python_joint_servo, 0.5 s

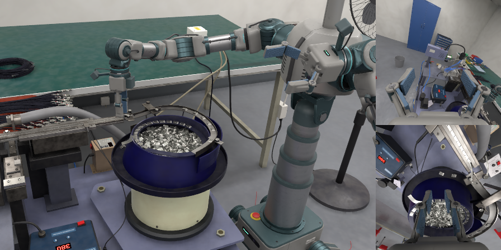R joints 76 32 -55 65 -111 103 69, 625 -268 156, 0 9 -100, -68 -73 -7, 28. L joints 54 53 -1 131 -130 77 49, 509 313 523, 98 -20 -7, -17 -93 32, 96. Torso joints 323. Base. Camera 1035 860 815, -44 -74 -51, -87 48 6
right.servo_j([1.320, 0.557, -0.957, 1.137, -1.935, 1.796, 1.204])
right.gripper.move(0.028)
left.servo_j([0.940, 0.926, -0.009, 2.295, -2.264, 1.347, 0.851])
left.gripper.move(0.096)
torso.move(0.323)
base.move(0.000, 0.000, 0.000)

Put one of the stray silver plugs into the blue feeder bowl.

right.servo_j([1.243, 0.517, -1.014, 1.083, -2.042, 1.701, 1.300])
left.servo_j([0.939, 0.926, -0.009, 2.296, -2.263, 1.347, 0.851])
